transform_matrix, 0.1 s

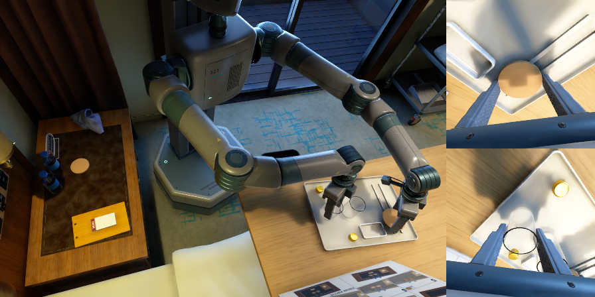R 723 69 839, 26 4 -96, -17 99 0, 56. L 877 265 806, 22 13 -97, -50 87 0, 82. Base. Camera 769 -540 1769, -41 38 -83, 57 82 9
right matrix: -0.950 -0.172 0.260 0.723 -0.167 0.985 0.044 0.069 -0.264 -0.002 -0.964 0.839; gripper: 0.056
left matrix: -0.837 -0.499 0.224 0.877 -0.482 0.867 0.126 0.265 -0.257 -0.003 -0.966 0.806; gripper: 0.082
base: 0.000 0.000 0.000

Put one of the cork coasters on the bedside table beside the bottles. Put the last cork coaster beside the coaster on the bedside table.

right matrix: -0.950 -0.172 0.260 0.724 -0.166 0.985 0.046 0.069 -0.264 0.000 -0.965 0.859; gripper: 0.048
left matrix: -0.837 -0.499 0.224 0.877 -0.483 0.867 0.126 0.266 -0.257 -0.003 -0.966 0.824; gripper: 0.076
